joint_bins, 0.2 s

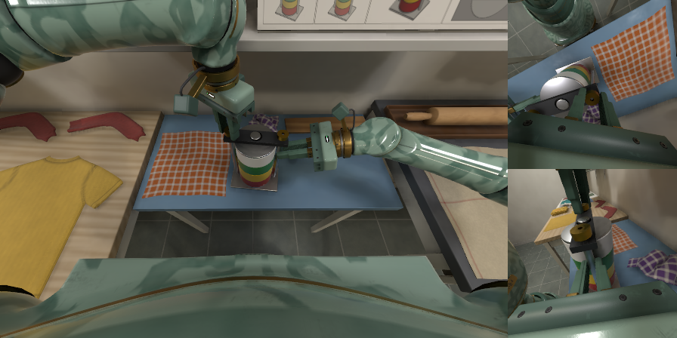R joints 57 61 -69 123 -70 35 -71, 408 -74 148, 8 94 -34, 100 -9 0, 13. L joints 107 23 -87 111 136 -114 86, 420 54 214, -1 0 -100, 63 78 0, 24. Torso joints 269. Base. Camera 161 0 505, 48 0 -88, -1 -100 0

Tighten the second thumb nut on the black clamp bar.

128 128 128 128 128 128 128 20 115 127 142 128 132 109 63 1 128 128 128 128
